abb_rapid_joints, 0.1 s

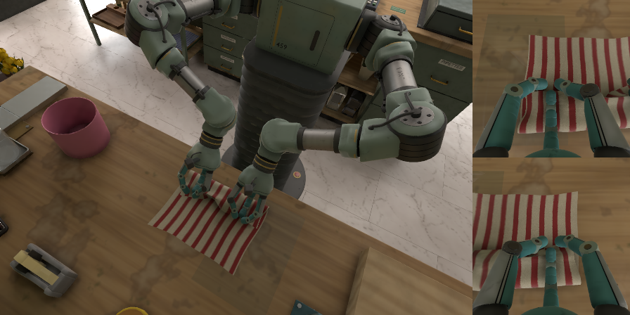R joints 98 19 -120 105 -154 77 24, 594 -67 942, 62 0 -79, -40 -86 -31, 13, tips 0 -15 146, 13 8 146, -12 6 146. L joints 96 22 -119 109 -160 79 24, 590 86 943, 64 -1 -77, 38 -86 33, 14, tips 0 15 146, 13 -8 146, -12 -8 147. Torso joints 405. Base. Camera 850 154 1619, -52 -21 -83, -47 88 7
T_ROB_R: MoveAbsJ [97.7,18.5,-120.1,105.4,-154.5,76.7,23.6], vmax, fine, tool0;
T_ROB_R: g_MoveTo 13.4;
T_ROB_R: Set_thumb [0.0,-15.1,146.4];
T_ROB_R: Set_index [13.3,7.8,146.2];
T_ROB_R: Set_middle [-12.1,6.1,146.3];
T_ROB_L: MoveAbsJ [96.4,22.4,-119.2,109.0,-159.9,78.7,23.6], vmax, fine, tool0;
T_ROB_L: g_MoveTo 13.8;
T_ROB_L: Set_thumb [0.0,14.6,146.4];
T_ROB_L: Set_index [13.2,-8.0,146.1];
T_ROB_L: Set_middle [-12.5,-7.5,146.9];
Set_torso [405.3];
Set_base [0.0,0.0,0.0];

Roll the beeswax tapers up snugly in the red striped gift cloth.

T_ROB_R: MoveAbsJ [97.5,17.8,-123.0,107.2,-162.4,78.2,29.3], vmax, fine, tool0;
T_ROB_R: g_MoveTo 20.4;
T_ROB_R: Set_thumb [0.0,-15.0,146.2];
T_ROB_R: Set_index [13.7,7.9,146.3];
T_ROB_R: Set_middle [-20.5,13.2,148.8];
T_ROB_L: MoveAbsJ [100.6,18.3,-128.4,110.2,-164.7,75.8,35.8], vmax, fine, tool0;
T_ROB_L: g_MoveTo 18.8;
T_ROB_L: Set_thumb [0.0,14.8,147.1];
T_ROB_L: Set_index [13.8,-8.6,146.1];
T_ROB_L: Set_middle [-19.7,-10.6,149.0];
Set_base [0.0,-0.2,0.0];
